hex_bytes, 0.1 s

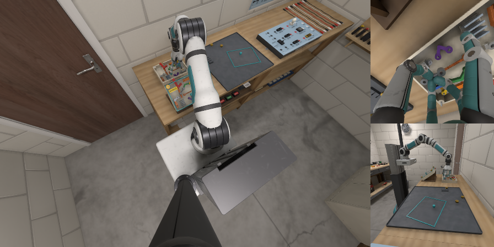R -46 762 787, 8 100 -2, -49 5 87, 4, tips 0 -10 132, 89 -29 145, 6 8 133, -7 8 133, -90 -29 145. Base. Camera 825, 0 93 36, 100 0 0

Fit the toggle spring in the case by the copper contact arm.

8D98C57F480C7F967FFFF800800800800800800800800800800800800800800800800800800
